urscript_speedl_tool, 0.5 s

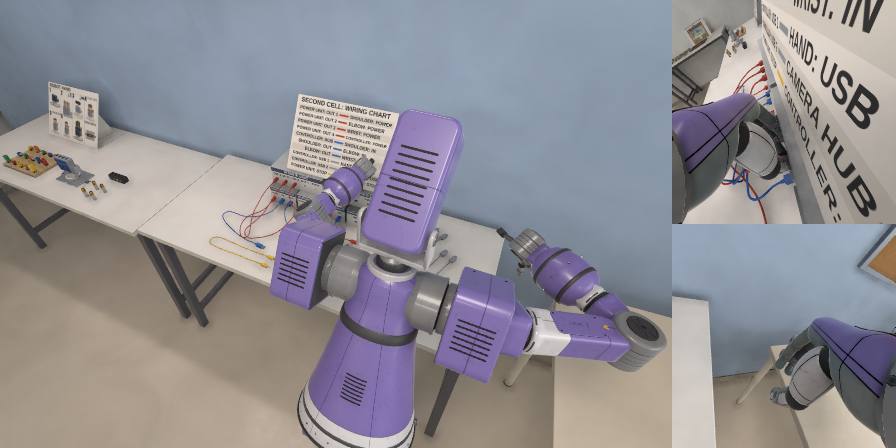R 549 921 742, -2 100 9, 90 -2 43, 25, tips 15 27 124, 24 67 125, 7 66 125, -10 41 66. L -8 988 1180, 5 99 11, 92 0 -38, 7, tips 12 -36 124, 25 -57 125, 8 -59 125, -10 -43 56. Base. Camera 1113, -2 69 72, 100 3 0

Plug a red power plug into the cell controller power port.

speedl(in_tool([0.000, 0.000, 0.000, 0.00, 0.00, 0.00]), a=5) # right
rq_move(187) # right
set_thumb([0.000, 0.000, 0.000]) # right
set_index([0.000, 0.000, 0.000]) # right
set_middle([0.000, 0.000, 0.000]) # right
set_ring([0.000, 0.000, 0.000]) # right
speedl(in_tool([0.000, 0.000, 0.000, 0.00, 0.00, 0.00]), a=5) # left
rq_move(255) # left
set_thumb([-0.011, 0.062, 0.033]) # left
set_index([0.009, -0.033, 0.014]) # left
set_middle([0.005, -0.025, 0.014]) # left
set_ring([0.000, 0.000, 0.000]) # left
set_base([0.000, 0.000, 0.000])
